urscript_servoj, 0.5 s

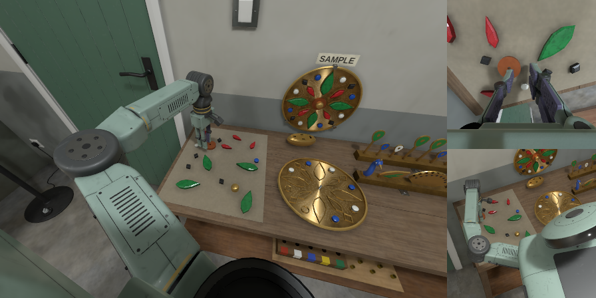R joints -79 102 90 87 78 91 90, 687 321 831, -1 0 -100, -99 14 1, 30. Torso joints 573. Base. Camera 231 33 1306, 65 29 -70, 41 -91 0
servoj([-1.3810, 1.7804, 1.5697, 1.5233, 1.3559, 1.5874, 1.5698])
rq_move(192)
set_torso([0.573])
set_base([0.000, 0.000, 0.0000])

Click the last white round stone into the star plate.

servoj([-1.3929, 1.7676, 1.5828, 1.4202, 1.3746, 1.5903, 1.6715])
